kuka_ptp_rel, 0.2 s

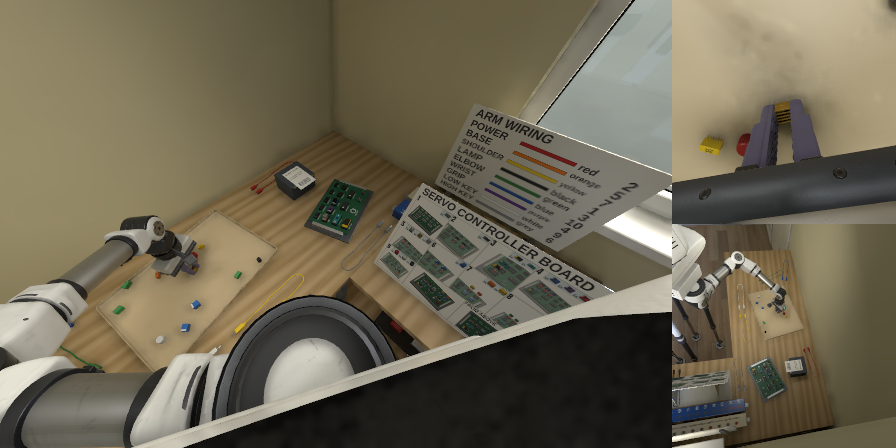R joints -83 94 116 92 87 64 109, 644 347 22, 1 0 -100, -90 44 0, 14. Torso joints 688. Base. Head -15 55. Camera 240 -19 688, 56 -15 -82, -26 -97 0

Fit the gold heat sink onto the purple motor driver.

PTP_REL {A1 -0.20, A2 0.57, A3 -0.42, A4 0.40, A5 -0.45, A6 0.39, A7 0.01}
GRIP(0.1)
